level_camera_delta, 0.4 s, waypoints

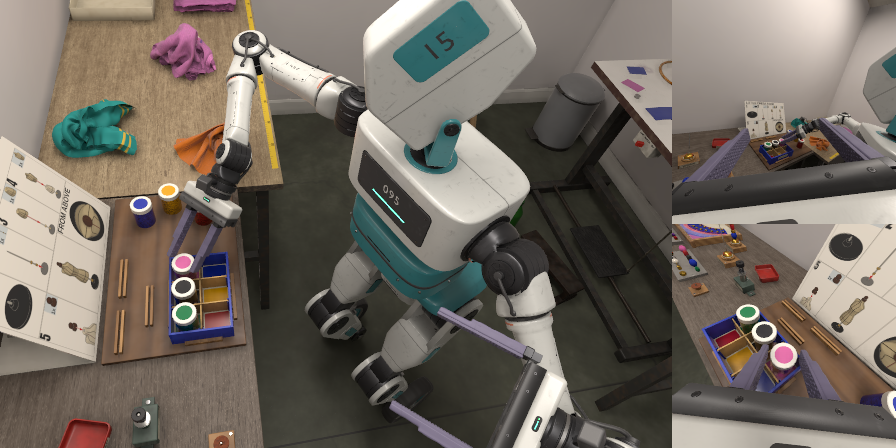R -243 949 598, -40 70 -59, -83 0 56, 57. L 184 618 249, -85 7 52, 45 -40 80, 128. Base. Camera 1042, 8 79 60, 99 -10 0

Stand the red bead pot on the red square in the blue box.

R508456553501500500513 L500500500 B500500500
